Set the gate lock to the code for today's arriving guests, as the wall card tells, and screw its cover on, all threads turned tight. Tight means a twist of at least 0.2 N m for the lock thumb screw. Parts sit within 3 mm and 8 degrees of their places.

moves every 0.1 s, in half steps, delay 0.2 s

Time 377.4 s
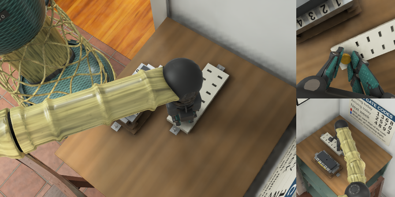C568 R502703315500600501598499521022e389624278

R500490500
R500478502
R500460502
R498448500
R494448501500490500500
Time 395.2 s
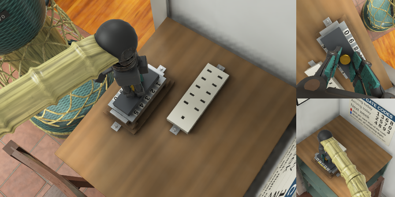C568 R469693333501600501486499599031e370622265

R500500502500502500481
hold
hold
R499500502
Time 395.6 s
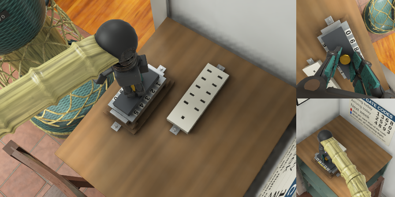C568 R469693333501600501484499599026e371623265

R499500502500512500500
R499500502500552500500
R499500502500588500500e501486504
R499500502500602502500
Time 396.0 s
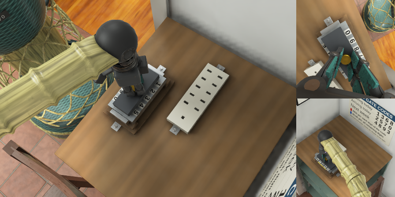C568 R470693332501600501493499600022e370623265

R498500500500606502500
R498500500500606500500
R498500500500604500500
R498498500500604502500
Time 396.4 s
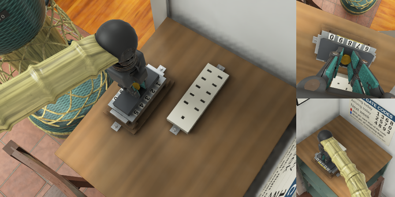C568 R470693333501600501565499576022e370618266

R498498500500604502500
R498498500500604500500
R498498500500606500500
R498498500500606502500
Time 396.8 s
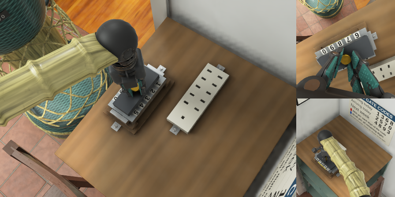C568 R470693333501600501600499508022e370611268

R498498500500604502500
R498498500500604500500e499470513
R498498499500604500500
R498498499500604502500
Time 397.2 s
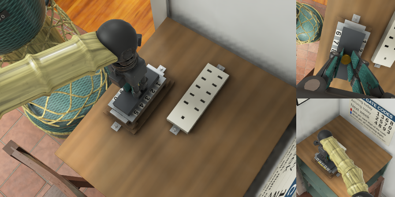C568 R470693333501600501575500434022e371604272

R498498500500604502500
R498498500500606500500
R498498500500608500500
R498498500500608500500
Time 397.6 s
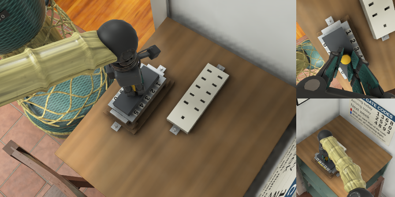C568 R470693333501600501506501400022e371597275

R498498499500610502500
R498496499500610502500
R498496499500608500500
R498496500500608500500e506442552
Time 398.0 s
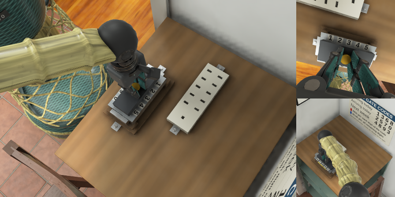C568 R470693333501600501430501428022e372587282

R498496499500610500500
R498496499500610500500
R498496499500610502500
R498496499500588502500
